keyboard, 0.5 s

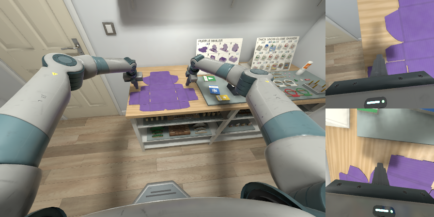R 209 563 762, -4 93 37, 10 37 -92, 0. L -212 561 718, -4 93 37, 99 0 10, 0. Base. Head -6 49. Camera 1389, 0 76 65, 100 0 0

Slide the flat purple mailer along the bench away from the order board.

R> a1 f8 s1 L> a1 f8 s1
